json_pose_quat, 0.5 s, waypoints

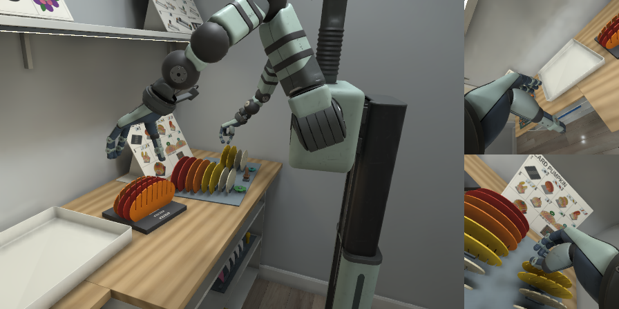R 419 -497 184, 8 17 -98, 97 -22 4, 12, tips 13 27 104, 20 52 105, 5 51 105, -8 34 56. L 440 349 386, 0 0 -100, -100 0 0, 81, tips 13 10 103, 18 -89 104, 3 -89 105, -11 -90 102. Base. Camera 142 951 607, 16 -94 -31, -98 -18 4
{"right": {"position": [0.419, -0.497, 0.184], "rotation": [0.041, -0.778, -0.622, -0.082], "gripper": 0.012, "thumb": [0.013, 0.027, 0.104], "index": [0.020, 0.052, 0.105], "middle": [0.005, 0.051, 0.105], "ring": [-0.008, 0.034, 0.056]}, "left": {"position": [0.440, 0.349, 0.386], "rotation": [0.001, 0.707, -0.707, -0.001], "gripper": 0.081, "thumb": [0.013, 0.010, 0.103], "index": [0.018, -0.089, 0.104], "middle": [0.003, -0.089, 0.105], "ring": [-0.011, -0.090, 0.102]}, "base": [0.000, 0.000, 0.000]}

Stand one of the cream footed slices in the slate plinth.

{"right": {"position": [0.342, -0.612, 0.164], "rotation": [0.061, -0.733, -0.674, -0.068], "thumb": [0.013, 0.026, 0.104], "index": [0.020, 0.052, 0.106], "ring": [-0.008, 0.034, 0.055]}, "left": {"position": [0.440, 0.348, 0.386]}}
